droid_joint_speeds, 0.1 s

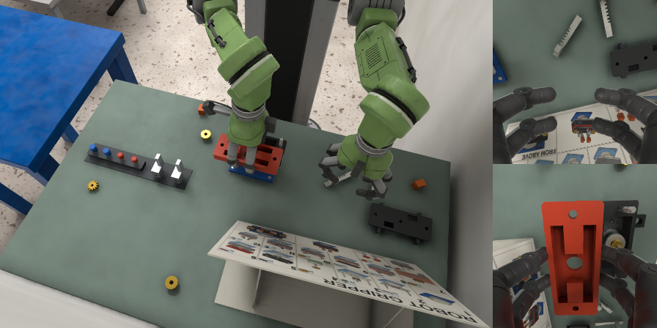R joints -32 -3 51 64 121 147 -27, 454 36 961, 0 0 -100, -100 0 0, 52, tips 18 -35 146, 18 34 146, -18 34 146, -18 -35 147. L joints 9 -29 79 55 131 133 17, 453 260 949, 0 0 -100, 25 97 0, 38, tips 18 27 131, 18 -27 130, -18 -27 131, -18 27 130. Torso joints 797. Base. Camera 819 149 1603, -46 -15 -88, -30 95 -1

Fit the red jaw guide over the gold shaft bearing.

[-0.16, -0.44, 0.22, 0.29, -0.14, 0.17, 0.02, 0.70, 0.000, 0.000, 0.000, 0.000, 0.000, 0.000, 0.000, 0.000, 0.000, 0.000, 0.000, 0.000, 0.00, -0.01, 0.00, 0.00, 0.00, 0.00, 0.00, 0.70, 0.000, 0.000, 0.000, 0.000, 0.000, 0.000, 0.000, 0.000, 0.000, 0.000, 0.000, 0.000, 0.000, 0.000, 0.000, 0.00]
